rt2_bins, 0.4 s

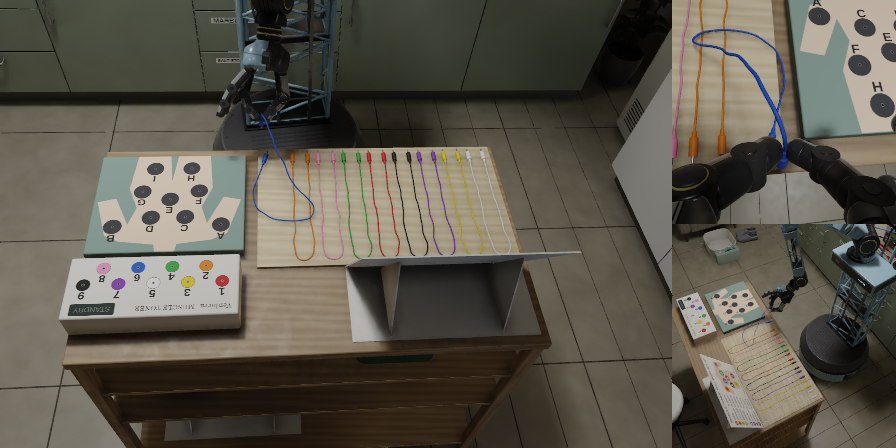R 570 -154 934, 56 -20 -80, -24 -97 7, 1, tips 0 -13 176, 30 95 176, 0 11 179, -30 95 176. Base. Camera 1691 -246 1970, -58 16 -80, 19 98 6

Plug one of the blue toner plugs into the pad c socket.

0 171 86 155 129 120 133 255 128 128 128 128 128 128 128 128 128 128 128 128 128 128 128
